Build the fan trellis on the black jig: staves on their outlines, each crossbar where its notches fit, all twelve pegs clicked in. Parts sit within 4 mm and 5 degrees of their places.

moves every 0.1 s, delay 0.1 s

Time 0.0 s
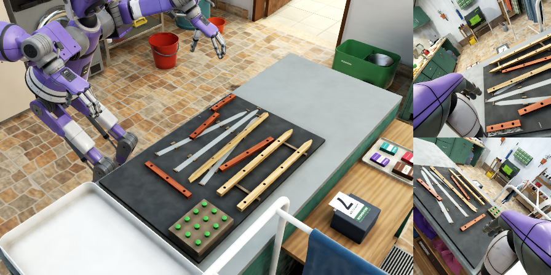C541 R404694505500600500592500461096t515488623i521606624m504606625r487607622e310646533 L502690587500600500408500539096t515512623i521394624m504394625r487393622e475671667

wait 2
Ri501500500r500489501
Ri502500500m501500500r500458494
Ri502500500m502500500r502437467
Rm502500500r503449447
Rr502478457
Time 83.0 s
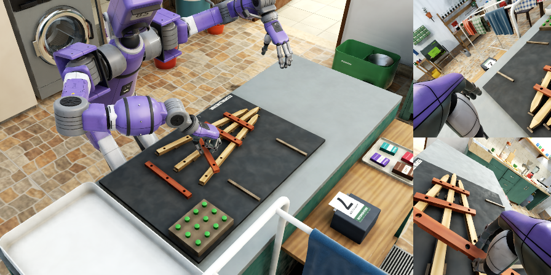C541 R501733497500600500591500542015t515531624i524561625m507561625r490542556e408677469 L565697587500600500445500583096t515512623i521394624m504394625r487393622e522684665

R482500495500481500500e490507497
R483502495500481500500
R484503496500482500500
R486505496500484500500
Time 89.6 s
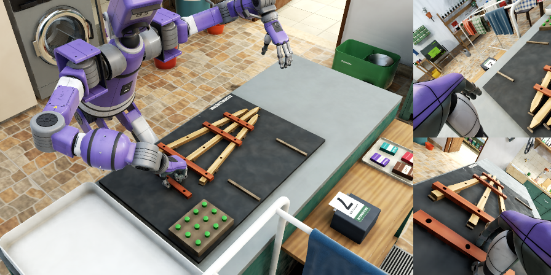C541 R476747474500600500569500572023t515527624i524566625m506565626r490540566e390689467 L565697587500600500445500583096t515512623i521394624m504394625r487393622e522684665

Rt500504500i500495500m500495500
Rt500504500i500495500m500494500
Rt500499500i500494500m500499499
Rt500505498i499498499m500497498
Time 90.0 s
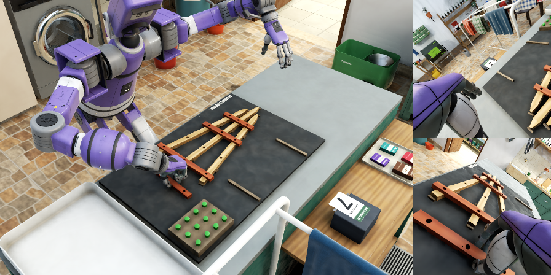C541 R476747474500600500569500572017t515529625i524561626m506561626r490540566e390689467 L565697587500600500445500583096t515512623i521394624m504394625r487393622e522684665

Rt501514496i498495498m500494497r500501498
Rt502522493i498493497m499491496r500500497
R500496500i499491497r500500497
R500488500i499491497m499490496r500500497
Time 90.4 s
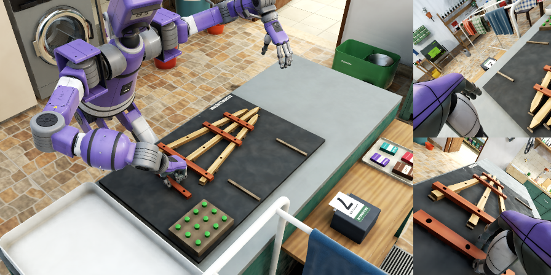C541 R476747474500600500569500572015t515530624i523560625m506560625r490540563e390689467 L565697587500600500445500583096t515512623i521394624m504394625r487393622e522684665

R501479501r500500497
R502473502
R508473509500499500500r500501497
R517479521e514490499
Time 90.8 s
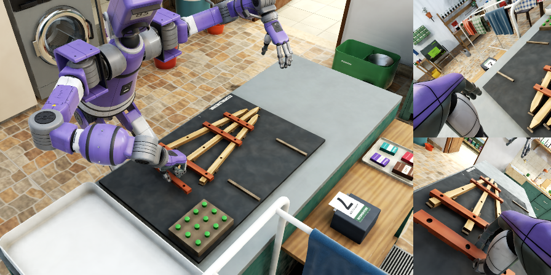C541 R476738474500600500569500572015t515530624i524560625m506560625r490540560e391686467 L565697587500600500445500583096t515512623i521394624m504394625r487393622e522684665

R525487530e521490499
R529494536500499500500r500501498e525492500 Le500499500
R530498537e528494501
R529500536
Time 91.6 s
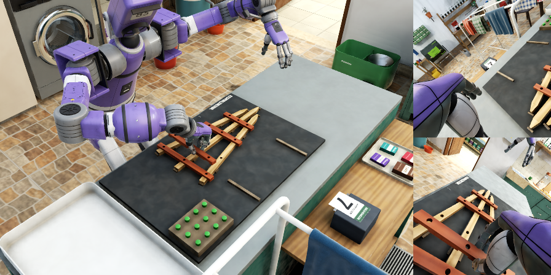C541 R497733502500600500567500574015t515530624i524560625m506560625r490543556e412681469 L565697587500600500445500583096t515512623i521394624m504394625r487393622e522684665

R518503522e521498505
R514509518
R511511514
R506514508500499500500
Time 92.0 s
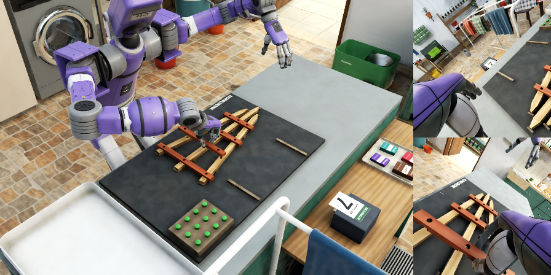C541 R504735511500600500567500574015t515530624i524560625m506560625r490543556e420681471 L565697587500600500445500583096t515512623i521394624m504394625r487393622e522684665

R503514504
R501512501
R500509500
hold
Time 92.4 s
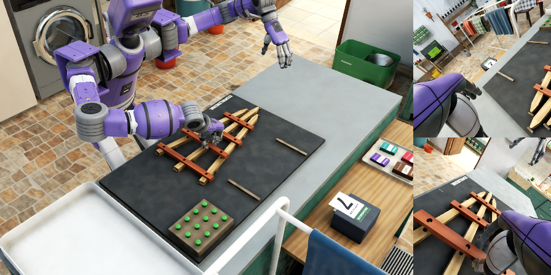C541 R506741512500600500567500574015t515530624i524560625m506560625r490543556e422684472 L565697587500600500445500583096t515512623i521394624m504394625r487393622e522684665

R500501500
hold
hold
R500503500502499499500
R500506499503497498500
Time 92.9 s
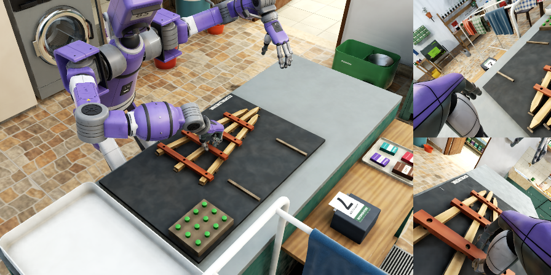C541 R506741512500600500567500575015t515530624i524560625m506560625r490543556e421685471 L565697587500600500445500583096t515512623i521394624m504394625r487393622e522684665

R500506499
R500504500501499499500
R500503501501500500500
R499502501
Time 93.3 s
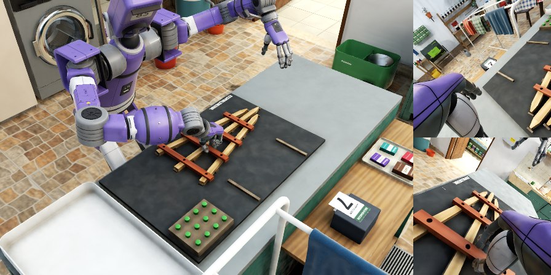C541 R506744512502600503565496576015t515530624i524560625m506560625r490543556e421687471 L565697587500600500445500583096t515512623i521394624m504394625r487393622e522684665

hold
R500501500
R501502500
R500503500
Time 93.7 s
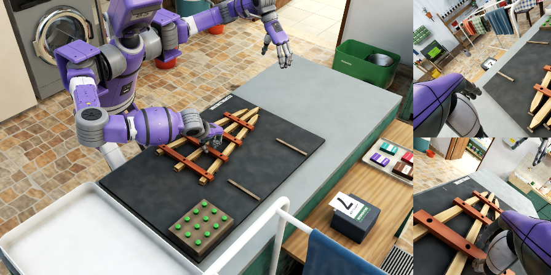C541 R506744512502600504565496576015t515530624i524560625m506560625r490543556e421688471 L565697587500600500445500583096t515512623i521394624m504394625r487393622e522684665

hold
Rt501519494i498490497m500491497
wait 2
R500500500t500510497i499495498m500495498
Rt501500500i501500500m499500500
R500499500t500499500i500501500m500501500
Rt500499500i500502500m500502500
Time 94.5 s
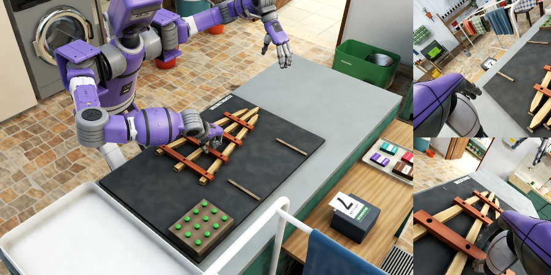C541 R506745512502600504565496576018t515529624i524562626m506561626r490543556e421688471 L565697587500600500445500583096t515512623i521394624m504394625r487393622e522684665

R500498500t500498500i500502500m500502500
R500496500t500498500i500503500m500503500
R500491500t500497500i500503500m500503500
R500484499t500498500i500504500m500504500r500499504e499489500
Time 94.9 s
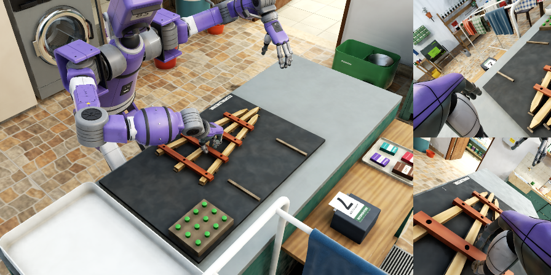C541 R506743512502600504565496576023t515527624i524565626m506565626r490543556e421687471 L565697587500600500445500583096t515512623i521394624m504394625r487393622e522684665

R500478496500502500500t500499500m500503499r500498506
R499475490499505500500t500501500r500497507
R498482476499507500500r500499505
R497492462500507501500r500499504
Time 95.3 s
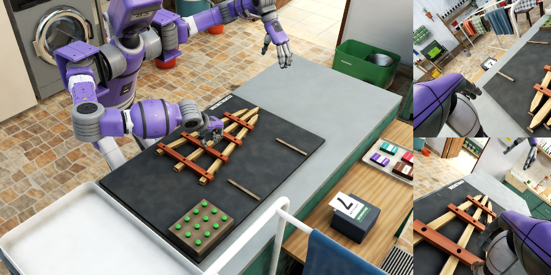C541 R505734508502600502569497572026t515526624i524567626m506567625r490540563e418682471 L565697588500600500445500583096t515512623i521394624m504394625r487393622e522685665

R497498451500508501500e487499497
R496499447499509501500
R496500448499509500500
R496501450499509500500
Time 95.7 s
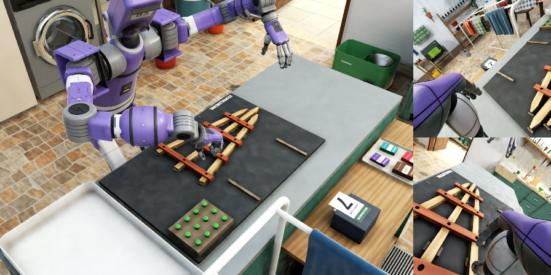C541 R504733486501600502578498563026t515527624i524568626m506567625r490540566e413683469 L565697587500600500445500583096t515512623i521394624m504394625r487393622e522684665

R497500452499508501500
R497500457499507501500
R497500461499507500500
R497500463499507500500e504499500
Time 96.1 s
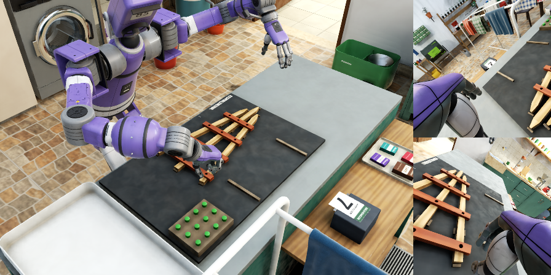C541 R503733467501600501584498554026t515527624i524568626m506567625r490540566e413685469 L565697587500600500445500583096t515512623i521394624m504394625r487393622e522684665

R497500467499506501500e506498501
R498500470499505501500e507499502
R498500473499504500500
R499501477499504500500
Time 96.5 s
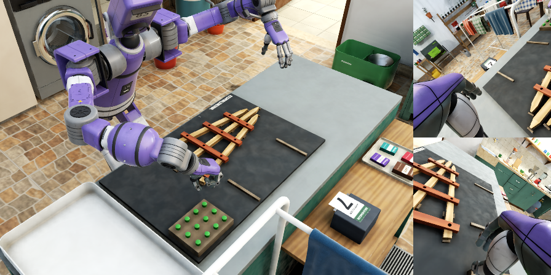C541 R502733454500600501588499547026t515527624i524568626m506567625r490540566e416684470 L565697587500600500445500583096t515512623i521394624m504394625r487393622e522684665

R499502481
R499504485499502500500
R499506490
R499507494500501500500
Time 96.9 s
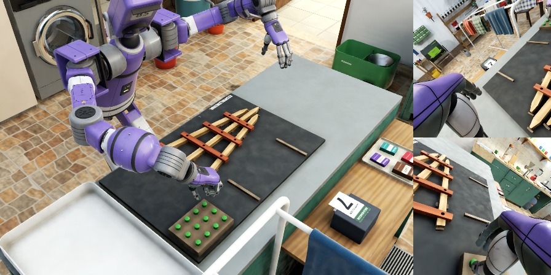C541 R502735448500600500590500545026t515527624i524568626m506567625r490540566e418686470 L565697587500600500445500583096t515512623i521394624m504394625r487393622e522684665

R500505497
hold
hold
hold
R500504500t500501500i500498499
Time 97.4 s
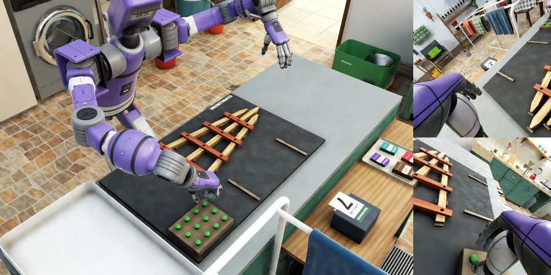C541 R502736447500600500590500544026t515527624i524568626m506567625r490540566e419686471 L565697587500600500445500583096t515512623i521394624m504394625r487393622e522684665

R500509500t501506499i499495499m500497499r500501499
R500511500t500501500i500498500m500499500r500501500
R500509500t500506498i499497499m500497499r500500499
R500508500t499498501i500501501m500500501r500500501
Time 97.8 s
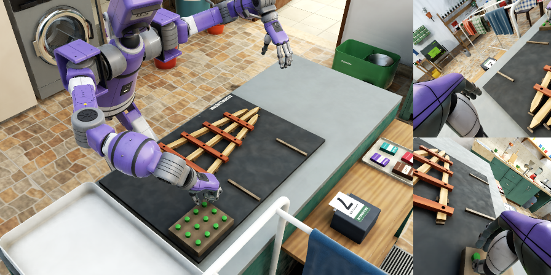C541 R502739447500600500590500544020t515530624i524564625m506566625r490541565e419688471 L565697587500600500445500583096t515512623i521394624m504394625r487393622e522684665

R500506500
Rt500497501i501502501r500500501
R500501500
hold
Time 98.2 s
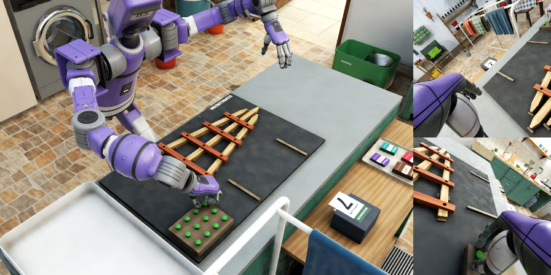C541 R502741447500600500590500544022t515528624i524565626m506566626r490540566e419689471 L565697587500600500445500583096t515512623i521394624m504394625r487393622e522684665

hold
Rt500503500i500495500m500497500
Rt500505500i500493500m500495500
Ri500493499m500495499
Rt500504500i499493499m500494500
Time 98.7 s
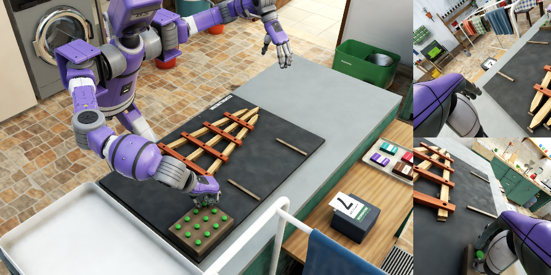C541 R502741447500600500590500544013t515532624i524559626m506562625r490540566e419689471 L565697587500600500445500583096t515512623i521394624m504394625r487393622e522684665

Rt500504500i500494500m500495500
Rt500502500m500495500
Rt500501500i500499500m500499500
Rt501509497i498496498m500497498r500500499
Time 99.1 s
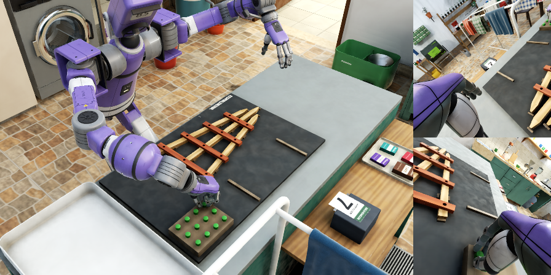C541 R502741447500600500590500544009t515533625i525555626m506558626r490540566e419689471 L565697587500600500445500583096t515512623i521394624m504394625r487393622e522684665

Rt502517494i498493496m500494496r500500497
Rt502521492i498490496m500491495
R500499500t502519493r500500497
R500492500m499490496r500500497
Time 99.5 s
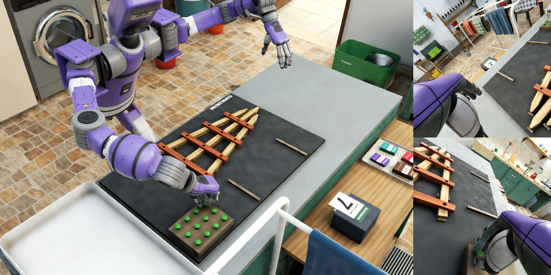C541 R502741447500600500590500544005t515536624i525555625m507558625r490540563e419689471 L565697587500600500445500583096t515512623i521394624m504394625r487393622e522684665

R501483501i497490496
R501475504r500500497
R500473509e493484499
R500479522501500500500r500501497e487486497
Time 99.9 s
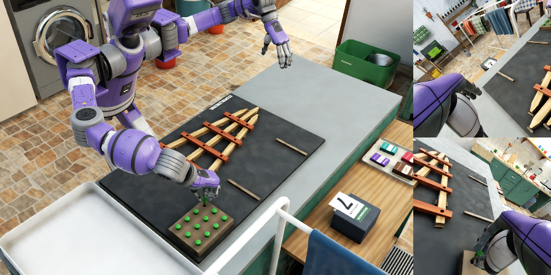C541 R502732449501600500590500544005t515536624i524555625m506557625r490540559e417685470 L565697587500600500445500583096t515512623i521394624m504394625r487393622e522684665

R501490534502500499500e482492496
R502497540e480494497
R501499539501500499500r500501498
R501500536501500499500
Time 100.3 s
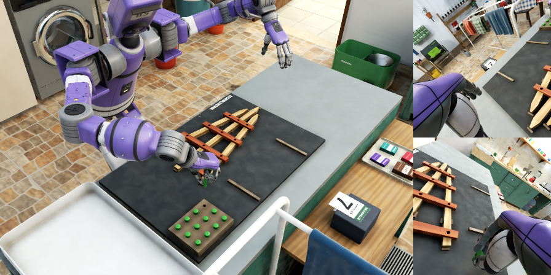C541 R502730464502600501590498544005t515536624i524555625m506557625r490542557e410681469 L565697587500600500445500583096t515512623i521394624m504394625r487393622e522684665

R501500533502500499500
R501501529
R501502525
R501506520501500499500
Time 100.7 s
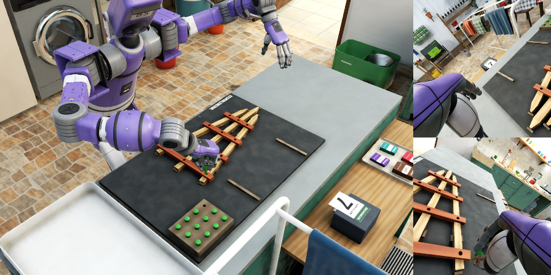C541 R503730477502600503590497544005t515536624i524555625m506557625r490542556e408681468 L565697587500600500445500583096t515512623i521394624m504394625r487393622e522684665

R500510515
R500513509e498501500
R500512504
R500507502
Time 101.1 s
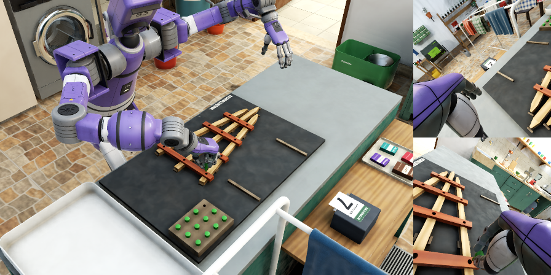C541 R503734481503600503590496544005t515536624i524555625m506557625r490542556e407682468 L565697587500600500445500583096t515512623i521394624m504394625r487393622e522684665

hold
hold
R500502499501500500500
R500504499
R500506500
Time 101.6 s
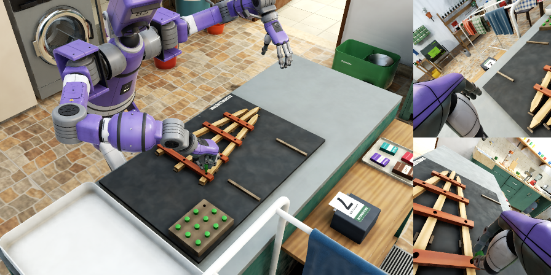C541 R502736481503600504590495544005t515536624i524555625m506557625r490542556e407683468 L565697587500600500445500583096t515512623i521394624m504394625r487393622e522684665

R500507500
R500508500
R500508500
R500509500
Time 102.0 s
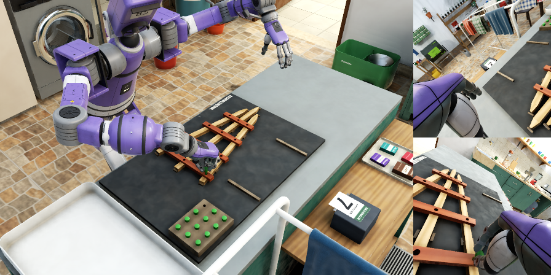C541 R502738481503600504590495544005t515536624i524555625m506557625r490542556e407684468 L565697587500600500445500583096t515512623i521394624m504394625r487393622e522684665

R500511500
R500513500
R500512500
R499511500
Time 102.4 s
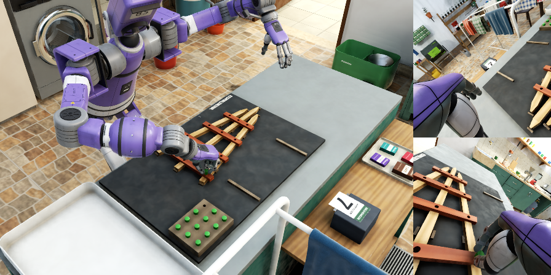C541 R503741481504600504590495544005t515536624i524555625m506557625r490542556e407686468 L565697588500600500445500583096t515512623i521394624m504394625r487393622e522684665

hold
R500507500501500501500
hold
hold
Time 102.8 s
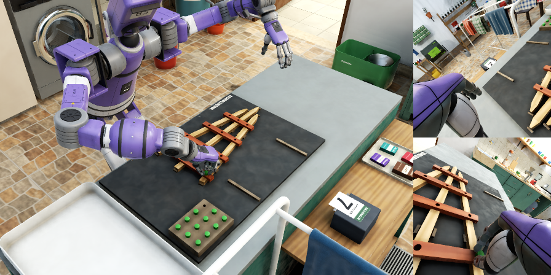C541 R503742481503600505590495544005t515535624i524554625m506557625r490542556e408686468 L565697588500600500445500583096t515512623i521394624m504394625r487393622e522684665

R500503500t501514495i498493497m500494497r500501500
R500501500t500505499i499498499m500498499
R500500500t500499500i500501500m500501500r500499500
R500499500t500499500i500501500m500501500r500499500
Rt500498500i500501500m500502500
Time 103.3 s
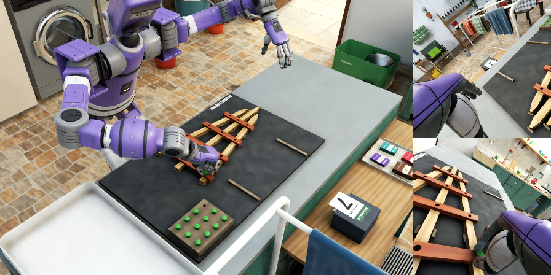C541 R503742481503600505590495544009t515533624i524557625m506559625r490542556e408686468 L565697587500600500445500583096t515512623i521394624m504394625r487393622e522684665

R500498500t500498500i500502500m500502500
R500491500t500494500i500507500m500506500r500500502
R500484498i500509500m500506500r500499505
R498480491499501500500t500497500i500507500m500504500r500499505e497488500
R496481482499502501500i500503500r500499506
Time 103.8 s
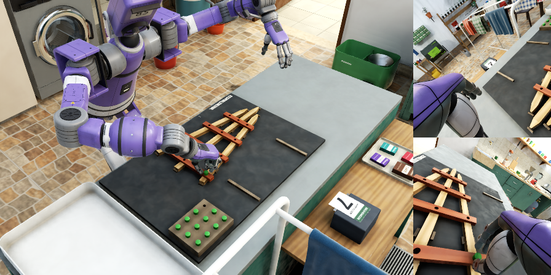C541 R502737481503600505590495544021t515528624i524564625m506565625r490541559e407683468 L565697587500600500445500583096t515512623i521394624m504394625r487393622e522684665

R494488470499503501500r500499505
R493495461499503501500r500499504
R492500456499503501500
R492501456499504501500r500500501
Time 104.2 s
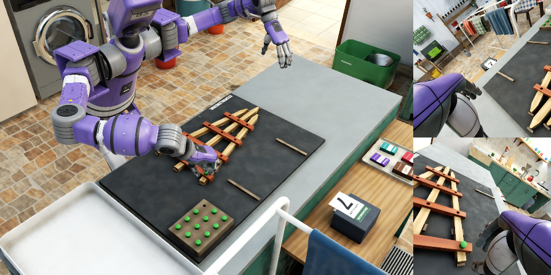C541 R500733467502600503592497540022t515528624i524566625m506565625r490540565e406683468 L565697587500600500445500583096t515512623i521394624m504394625r487393622e522684665

R493500459498504501500e504500501
R493500463498503501500e507499501
R494500466498502501500e508500502
R495502469499502501500
